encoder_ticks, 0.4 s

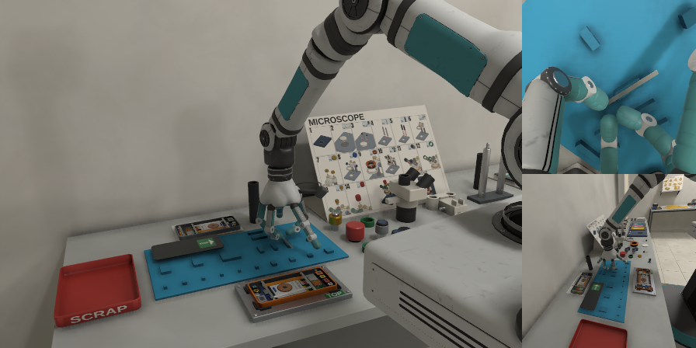R joints -3 54 83 1 46 -79, 658 39 19, -6 1 -100, 14 99 0, 14, tips 0 -15 133, 113 -37 129, 9 13 133, -9 12 132, -113 -37 129. Torso joints 663. Base. Camera -198 530 501, 85 -43 -31, -46 -88 -4
2009,2666,2994,2060,2567,1145,14,0,-15,133,113,-37,129,9,13,133,-9,12,132,-113,-37,129,663,0,0,2048

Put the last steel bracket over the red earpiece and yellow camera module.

2010,2677,2988,2059,2560,1145,14,0,-15,133,113,-37,129,10,13,133,-9,13,132,-112,-37,130,663,0,0,2048
